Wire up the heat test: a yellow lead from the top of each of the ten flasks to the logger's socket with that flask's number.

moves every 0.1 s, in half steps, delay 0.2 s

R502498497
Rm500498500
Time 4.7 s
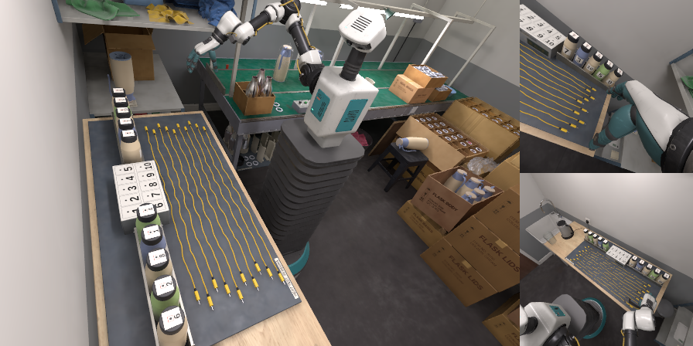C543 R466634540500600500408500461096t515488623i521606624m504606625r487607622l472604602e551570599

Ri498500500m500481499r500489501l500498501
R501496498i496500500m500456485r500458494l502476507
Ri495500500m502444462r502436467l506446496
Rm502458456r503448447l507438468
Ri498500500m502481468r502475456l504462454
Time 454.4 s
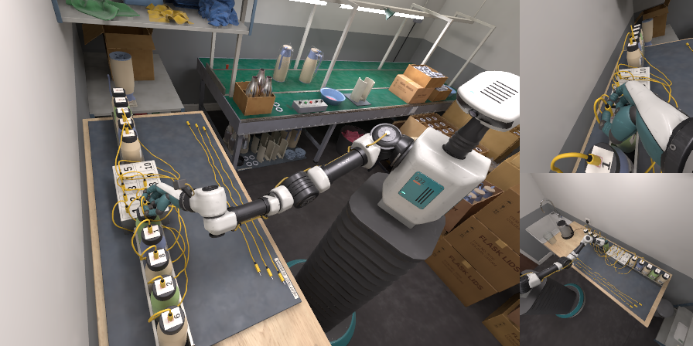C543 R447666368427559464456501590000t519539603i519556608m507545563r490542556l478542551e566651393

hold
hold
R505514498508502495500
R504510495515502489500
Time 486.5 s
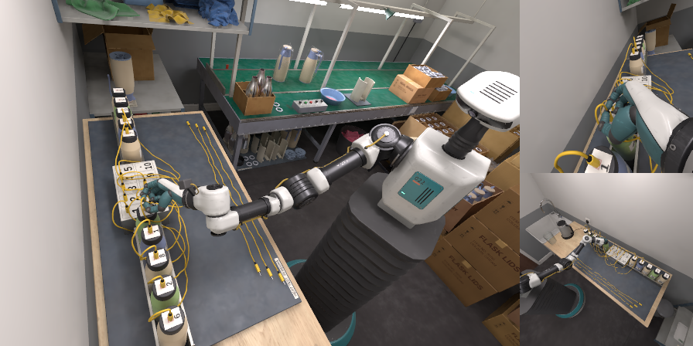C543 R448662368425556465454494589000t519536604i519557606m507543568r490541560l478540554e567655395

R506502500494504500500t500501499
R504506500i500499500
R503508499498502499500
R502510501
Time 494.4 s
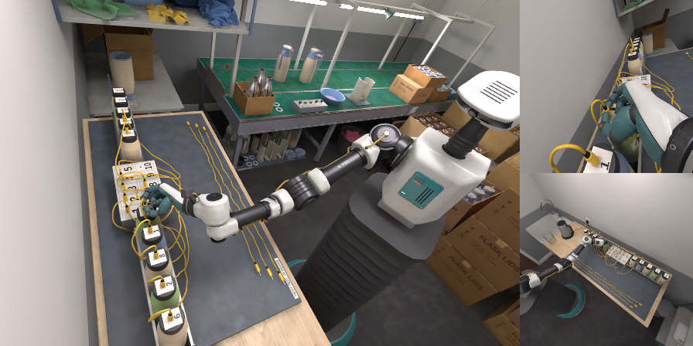C543 R448665368420552469458489590000t519536605i519556608m507545563r490543556l478542551e568655394

R507522503488500504500t502520489
R506522502485500494500t502521486i505478483
R504522501489500485500
R503520499502500484500
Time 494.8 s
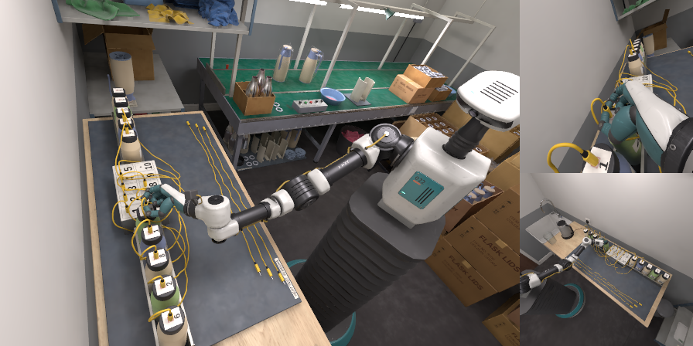C543 R448665368417547468459489590000t520537605i519556608m507545563r490543556l478542551e568657396

R504520495512500490500
R507520494510500497500
R508520496502500505500t500520488
hold
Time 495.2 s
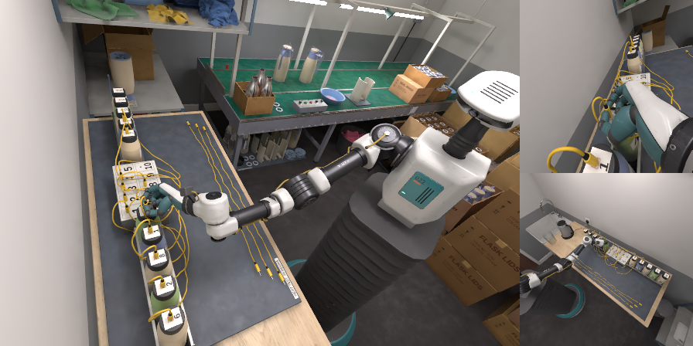C543 R448666368421552468458491590000t520537604i519556608m507545563r490543556l478542551e567654394

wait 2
R505520498t501521487
R504520495
hold
R502522494
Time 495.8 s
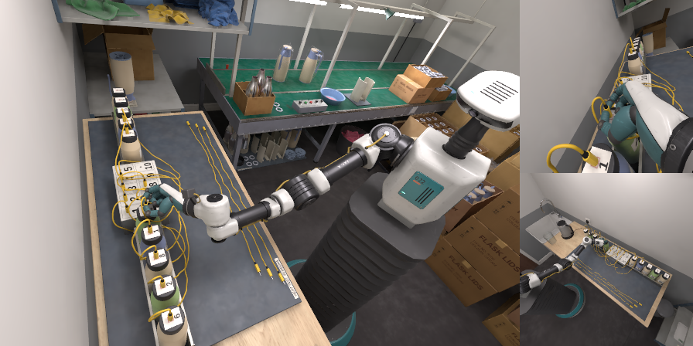C543 R448666368419550468458490590000t520538604i519556608m507545563r490543556l478542551e568655395

hold
R502522494
R502524494
hold
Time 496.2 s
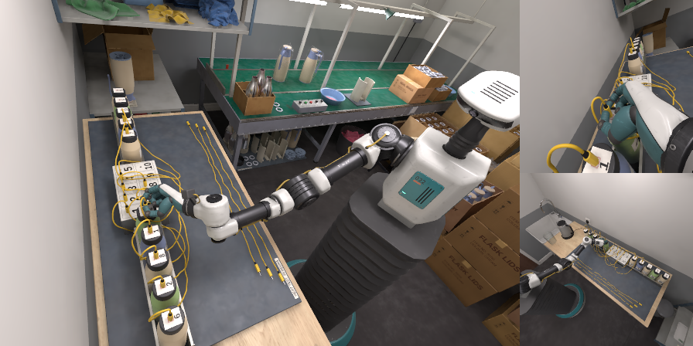C543 R448666368419550468458490590000t520538604i519556607m507545563r490543556l478542551e568655394

hold
R504524495499500497500
hold
hold
hold
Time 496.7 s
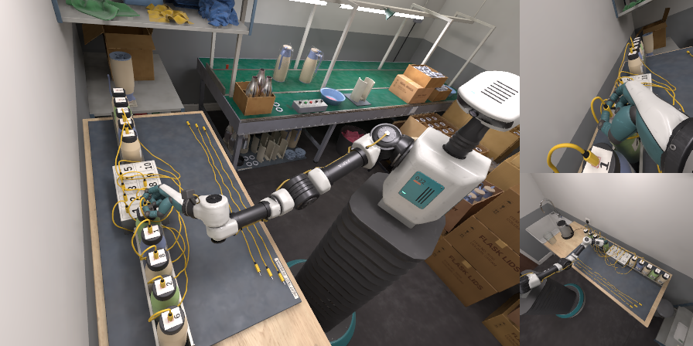C543 R447666368419550468458490590000t520538603i519556607m507545563r490543556l478542551e567654394

hold
R502524494
hold
R503526493
hold
R503526493
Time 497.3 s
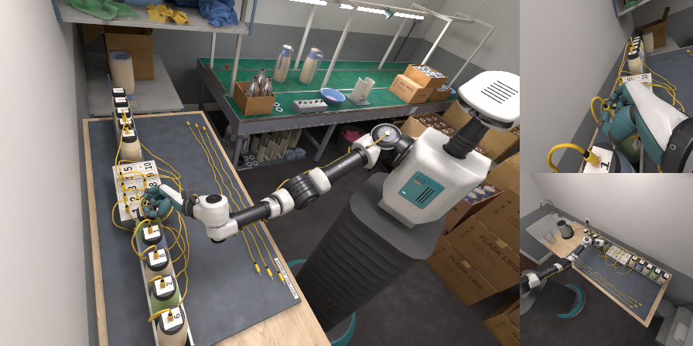C543 R447666368419550468458491590000t520538603i519556607m507545563r490543556l478542551e567654394

hold
R505526493
hold
hold
hold
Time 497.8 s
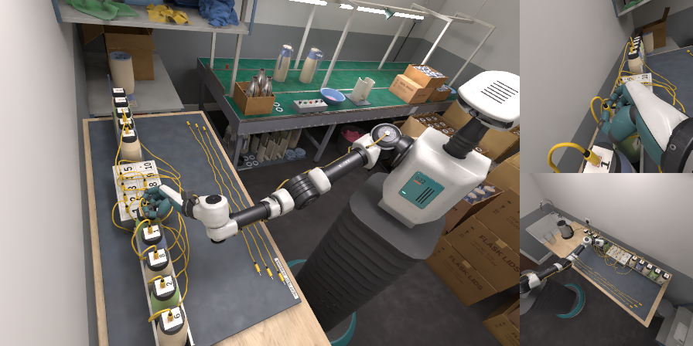C543 R447666367419550468458491590000t521538603i519556607m507545563r490543556l478542551e567654394

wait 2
R505518498t500511495i503487493
R506510500t500499500i500499500
R506502502t500498501i500501500
R505494504t500496501i500503500
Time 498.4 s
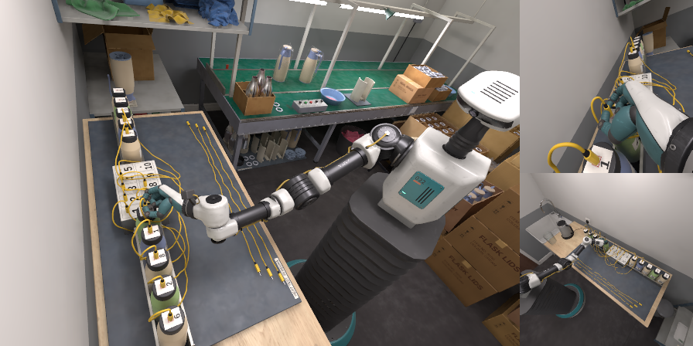C543 R447666368420550468458491590000t521538603i518557608m507545563r490543556l478542551e567654394

R507488505t500496500i500503499
R509486505
R509480505t500498500i500503500m500500501
R507476503t498499501m500499505r500499502l500499501
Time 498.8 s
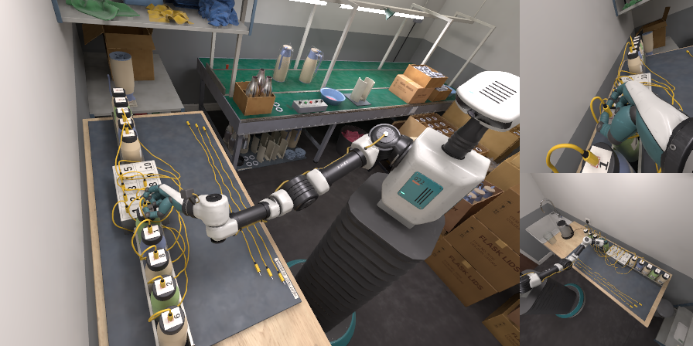C543 R448666368420551468458491590004t521534603i518561608m507545563r490543556l478542551e568656395

R506474502t498499502m500500506r500498506l501498505
R504476500t497499502m500500506r500498505l500498504
R504484501t498499502i499501500m500500506r501497505
Rt499499501r500498503l501499503
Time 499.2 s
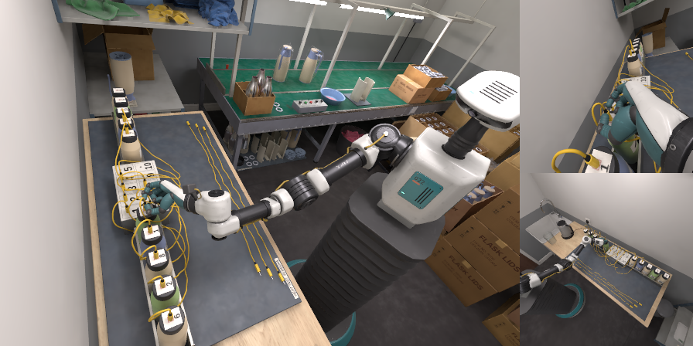C543 R448662369420551468458491590007t519532605i518563608m507544568r490541559l478540554e568656395

Rm499499504r500499503
hold
Rr500501502l500500502
Rt500505501i501495500r500501502l500500502
hold
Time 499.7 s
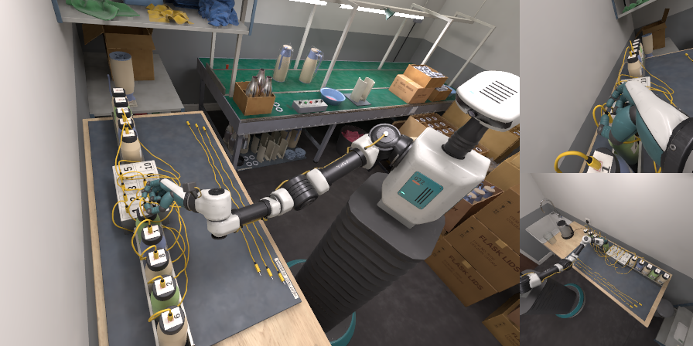C543 R448661369420551468458491590008t518531606i518564608m506543574r490539564l479539557e568656396

Rt500504500i501495500
Rt499497500i500495500
Ri500495500
Rt500496500i501495500
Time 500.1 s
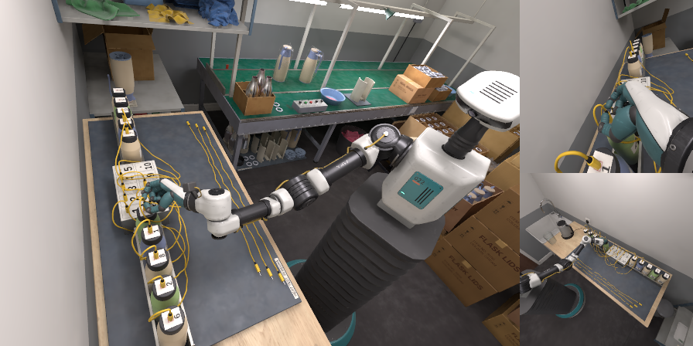C543 R448661369420551468458491590002t518535607i519560608m506543574r490540566l479539559e568656396

Ri501494500
Rt500503499i500497498
Rt501510496i501493495m500500498r500500498l500501498
Rt502516492i503488491m501500497r500500497l501500497
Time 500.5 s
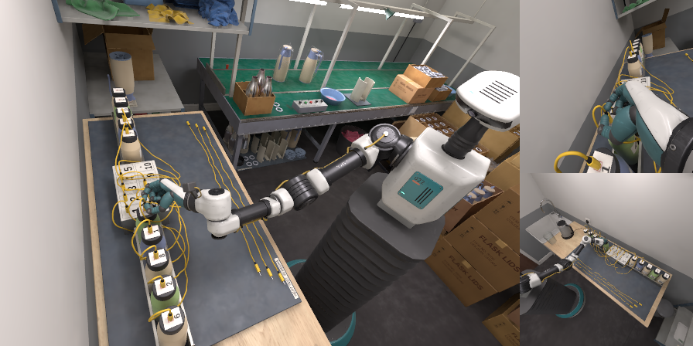C543 R448661369420551468458491590002t518531606i519553609m506543574r490540566l479539559e568656396

Rt502520488i504483488l501500497
Rt502520488m500500497r500500497l501501497
Rt502521487i504483488m500500497r500500497l501501498
Rm500500497l500500498
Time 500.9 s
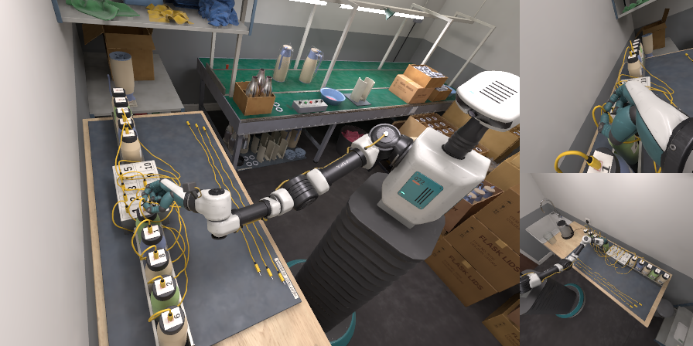C543 R448661369420551468458491590000t518533607i519553607m507543572r490540563l479539557e568656395

Rt501521486i504483488m500500497r500500497l500500498
hold
Rt501520487m500500497r500501497l500501498
hold
R503500497i504482487m500500497r500501498
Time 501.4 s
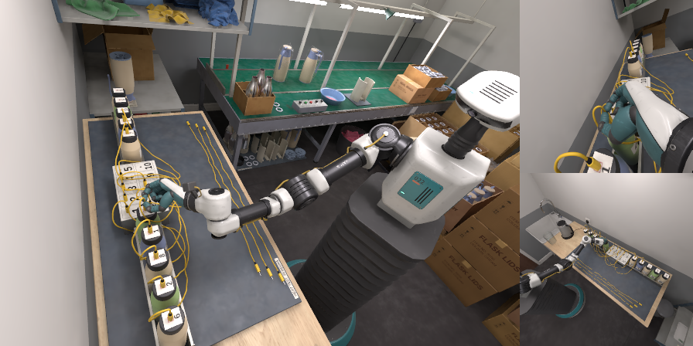C543 R448661369420550468458491590000t519535607i519552608m507543567r490540559l479540553e568656396

R503502499m500501498r500501499l500501499
R503506499
R503508499
R501512498t501520487m500501499r499501499l500501499
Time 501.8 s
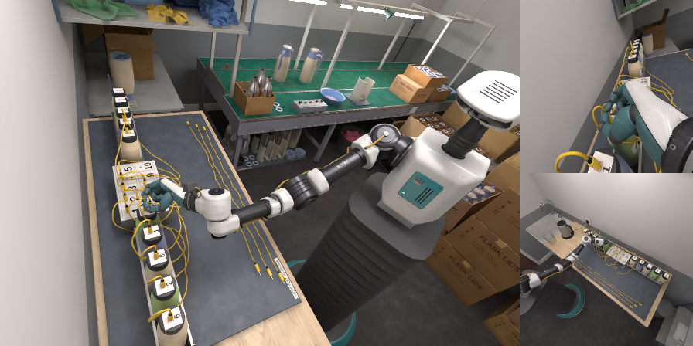C543 R448661369420550468458491590000t519535607i519552608m507544564r490541557l479541552e568656395

R501514498
R501518498
R501520498
R501520498
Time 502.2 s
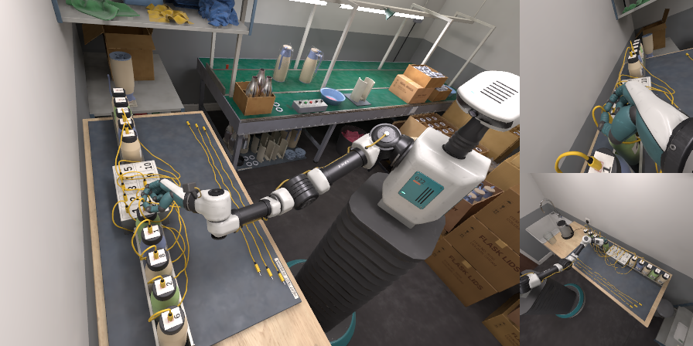C543 R448661369419550468458491590000t519536607i519552608m507545563r490542556l478542551e568655395

R503520499
R503522499
R503524499
hold
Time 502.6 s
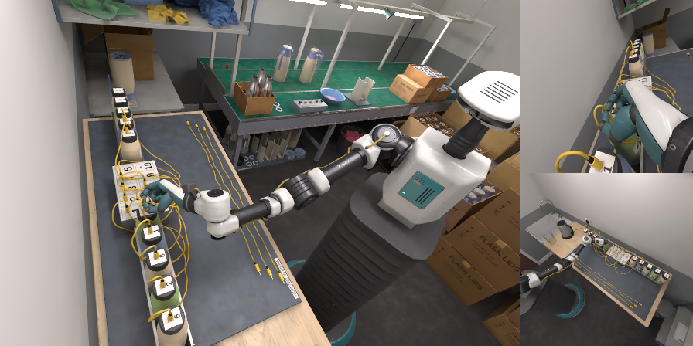C543 R448661368419549468458491590000t519537605i519552607m507545563r490542556l478542551e567655395

hold
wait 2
R503524499
R503526499
hold
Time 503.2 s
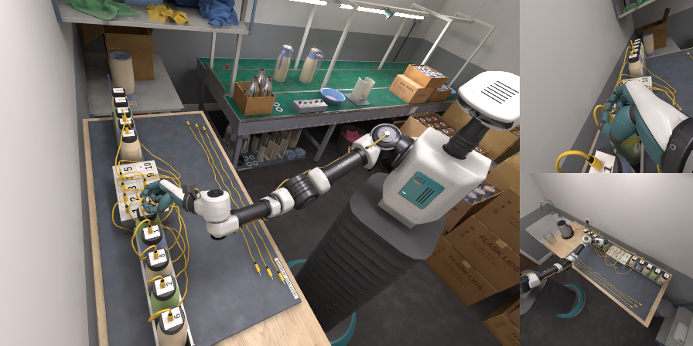C543 R448662368419549468458491590000t519537605i519552607m507545563r490542556l478542551e567655395

R503528499
R504528500
hold
hold
R502530501
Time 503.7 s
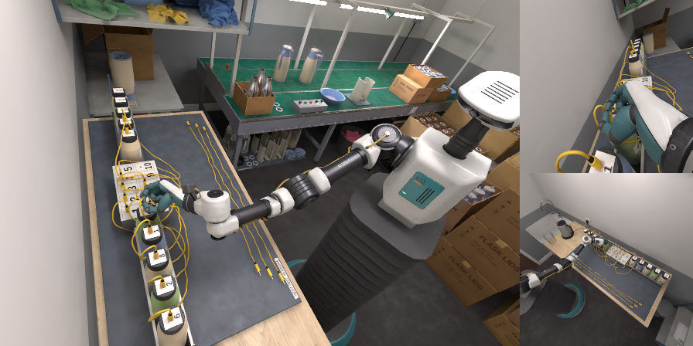C543 R448662368419549467458491590000t519537605i519552607m507545563r490542556l478542551e567654395

hold
hold
hold
R505522498
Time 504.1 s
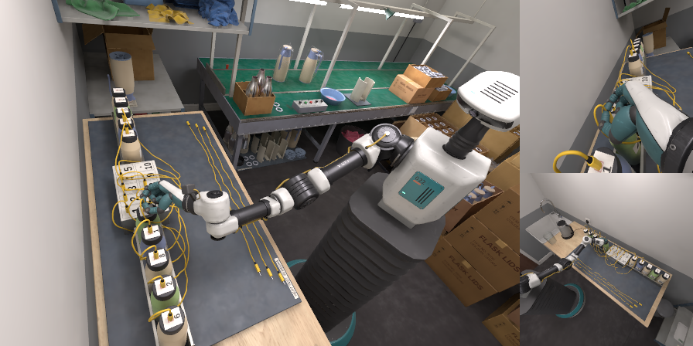C543 R447663368419549467458491590000t519538605i519552607m507545563r490542556l478542551e567655395

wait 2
R505512498
R505502498
R505494498
R505488498
hold
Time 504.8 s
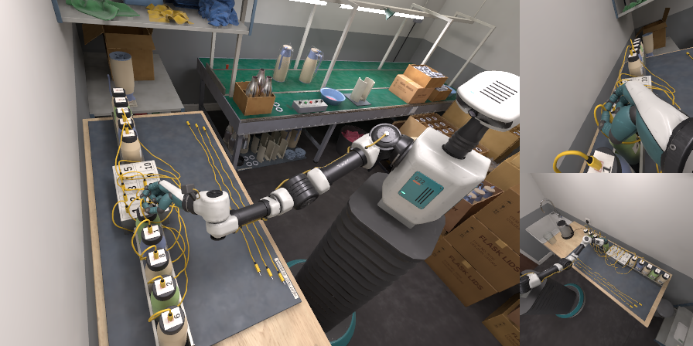C543 R447663368420550468458491590000t519538605i519552607m507545563r490542556l478542551e567655395

R504488500
hold
hold
hold
hold
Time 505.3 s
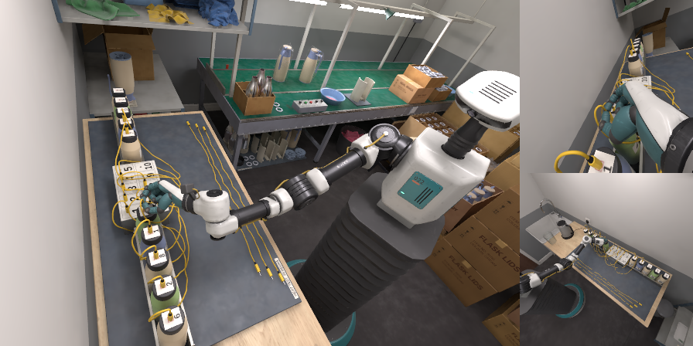C543 R447662368420551468458491590000t518538605i519552608m507545563r490542556l478542551e568655395

R504486500
R507484498
hold
hold
R506486500t503518489r500501500
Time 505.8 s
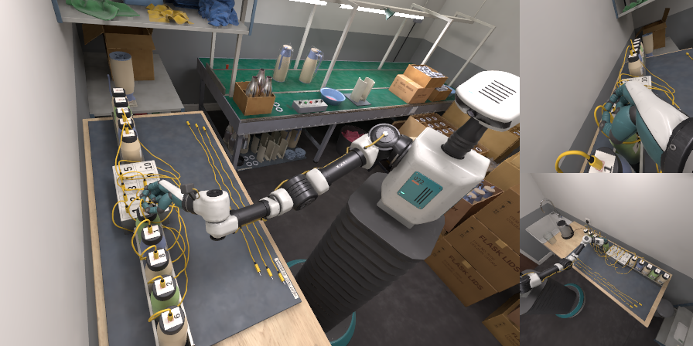C543 R447662368420551468458491590000t518538605i519552608m507545563r490542556l478542551e568655395

R506488500t502512493i503488491m500500502r500500501l500499501
Rt501501498i500501497m500499504r500499503l501498505
Rt501493502i499511499m500497508r500498508l501497506
Rt501491502i499512499m500499509r500499505l501498507
Ri498512501
Rt500497500i499504501m499501504r500500502l500500502
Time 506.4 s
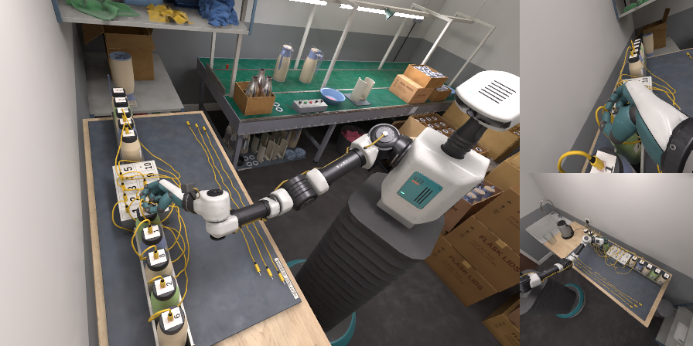C543 R447660368419550468458491590000t517537605i519555607m507544567r490541560l478540555e568655395

Rl500500501
Ri500498500m500500501r500500502
Rr500500502
hold
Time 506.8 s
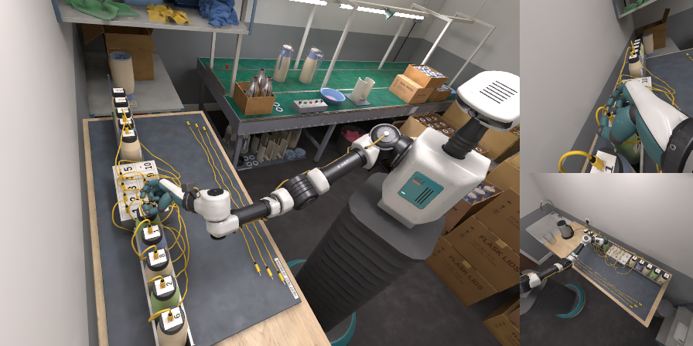C543 R448661368420550468458491590010t518530607i517566608m506543574r490541564l478539559e567655395

R506498500
R508496501
R519488507
R532478512
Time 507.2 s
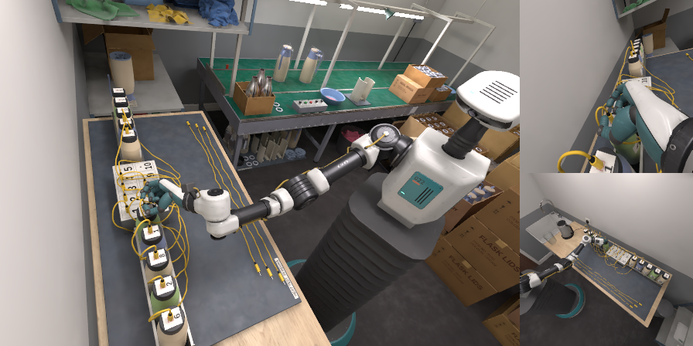C543 R448661368420551468458491590009t518530607i518564608m507543574r490540566l478539559e568655395

R545470517
R549466518
R543470516
R532478512
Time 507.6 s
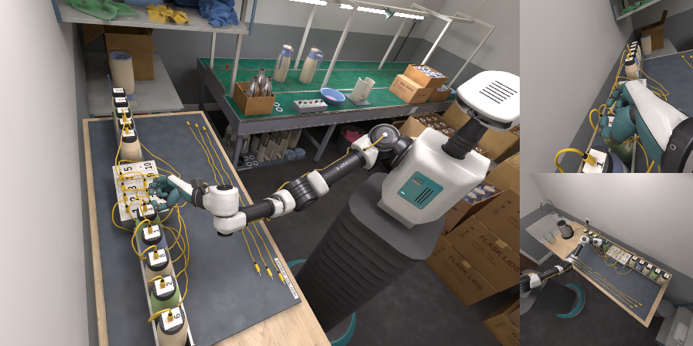C543 R454657371420550468458491590009t518530607i518564608m507543574r490540566l478539559e570661398

R519488507
R508494501
hold
hold
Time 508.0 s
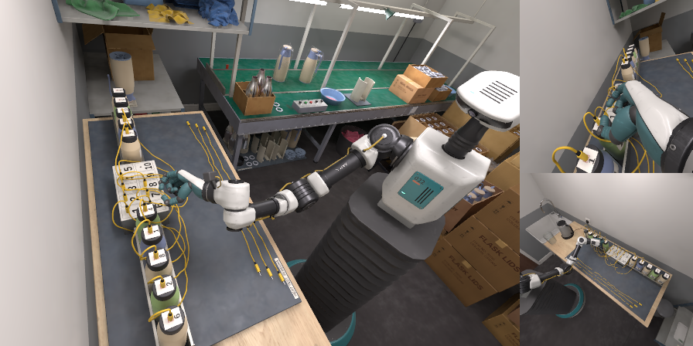C543 R460654373420551468458491590009t518530607i518564608m507543574r490540566l478539559e573665401

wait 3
R504498501
R502500501
R502500501
hold
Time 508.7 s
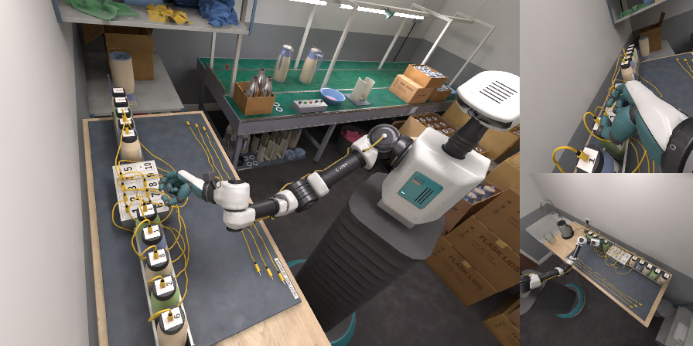C543 R460654373420551468458491590009t518530607i518564608m507543574r490540566l478539559e573665400

hold
R522504498503492499500
R545512493507484498500
R572524491510472495500
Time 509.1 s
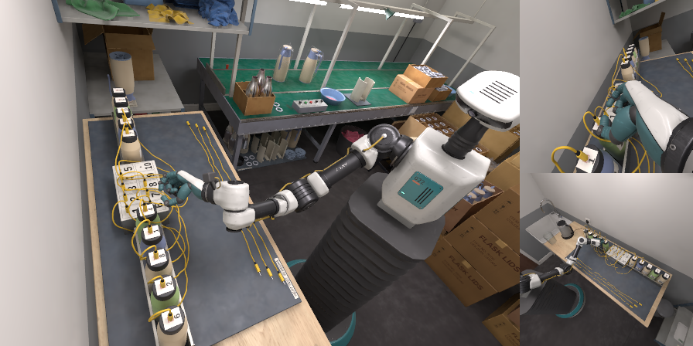C543 R460655373420551468458491590009t518530607i518564608m507543574r490540566l478539559e573665401

R590530489514460492500
R603538487516452491500
R611542484519448490500
R613542483519446490500
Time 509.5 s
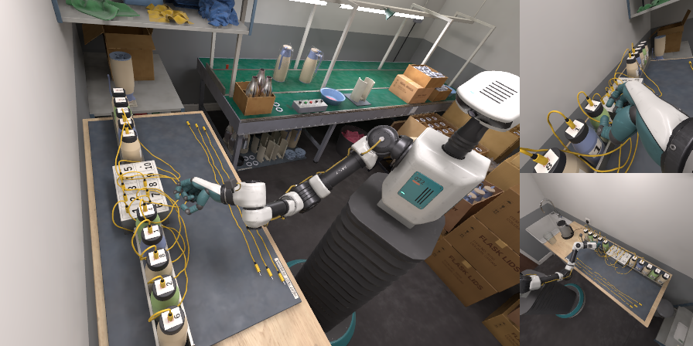C543 R475661370431557455438486577009t518530607i518564608m507543574r490540566l478539559e580676409

R613542483519446490500
R613542483519446490500
R614544481519446488500
R612544480519446488500
